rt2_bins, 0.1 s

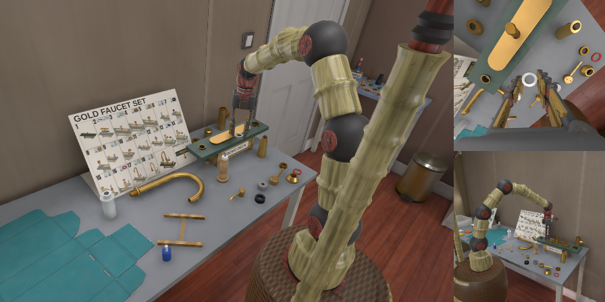R 589 -215 196, 0 1 -100, -72 -70 -1, 36. Base. Camera -109 563 818, 57 -59 -57, -67 -74 9

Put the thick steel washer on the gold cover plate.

0 142 121 135 129 128 123 206 128 128 128
